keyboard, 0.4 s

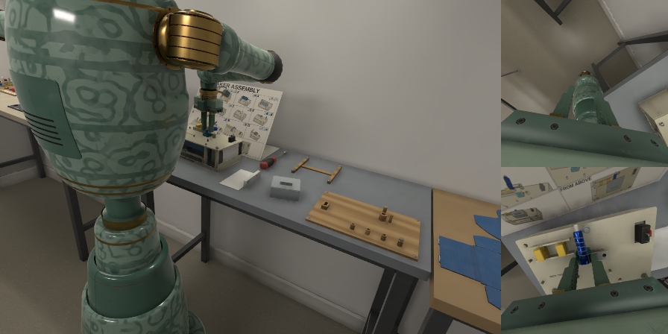R -145 352 1107, -2 100 -1, 82 1 -57, 25. L -547 309 1149, 0 100 0, 99 0 12, 38. Base. Camera 1332, 3 42 91, 100 -7 0

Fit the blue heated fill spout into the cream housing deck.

R> r3
